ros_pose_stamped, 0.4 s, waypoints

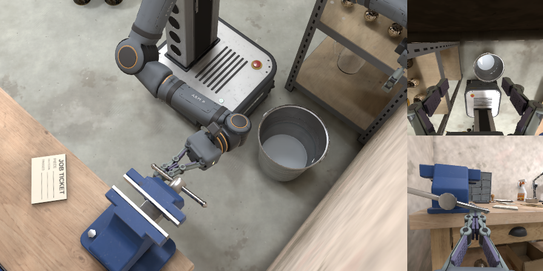R 370 -636 893, -17 -95 26, -98 18 0, 0. L 623 74 714, 0 0 -100, 0 -100 0, 106. Camera 631 -816 1795, -26 32 -91, 75 66 2
right_pose: {position: {x: 0.3703, y: -0.6364, z: 0.8927}, orientation: {x: 0.391, y: -0.467, z: 0.508, w: 0.608}}
right_gripper: {position: 0.0000}
left_pose: {position: {x: 0.6229, y: 0.0739, z: 0.7141}, orientation: {x: -1.000, y: 0.000, z: 0.002, w: 0.002}}
left_gripper: {position: 0.1060}

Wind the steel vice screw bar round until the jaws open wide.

right_pose: {position: {x: 0.4035, y: -0.6312, z: 0.9912}, orientation: {x: 0.387, y: -0.469, z: 0.506, w: 0.611}}
left_pose: {position: {x: 0.6226, y: 0.0757, z: 0.7141}, orientation: {x: -1.000, y: 0.000, z: 0.001, w: 0.001}}
